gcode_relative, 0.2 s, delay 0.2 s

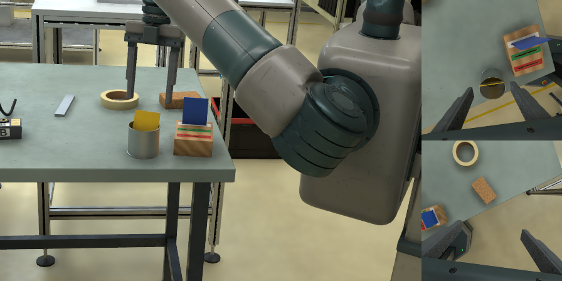R 550 -470 260, 0 0 -100, 0 -100 0, 128. L 564 -128 130, -6 21 -98, -96 -26 1, 80. Camera -125 1067 634, 37 -84 -40, -90 -43 8

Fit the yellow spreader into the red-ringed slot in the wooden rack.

T1 G91 G1 X0.0 Y-0.1 Z0.0
T2 G91 G1 X0.0 Y-0.1 Z0.0
